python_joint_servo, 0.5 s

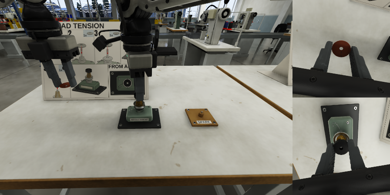R joints 133 -10 -117 67 -37 82 130, 415 93 98, 0 0 -100, 93 37 0, 25. L joints 145 57 -124 101 119 -99 49, 396 308 122, 0 0 -100, 21 -98 0, 34. Torso joints 237. Base. Head 11 33. Camera 127 17 280, 82 16 -55, 19 -98 0
right.servo_j([2.321, -0.169, -2.049, 1.173, -0.644, 1.427, 2.267])
right.gripper.move(0.025)
left.servo_j([2.524, 1.003, -2.168, 1.762, 2.073, -1.729, 0.860])
left.gripper.move(0.034)
torso.move(0.237)
base.move(0.000, 0.000, 0.000)
head.move(0.189, 0.584)

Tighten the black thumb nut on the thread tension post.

right.servo_j([2.353, -0.186, -2.099, 1.175, -0.585, 1.403, 2.423])
right.gripper.move(0.000)
left.servo_j([2.525, 1.002, -2.167, 1.760, 2.074, -1.731, 0.859])
left.gripper.move(0.029)
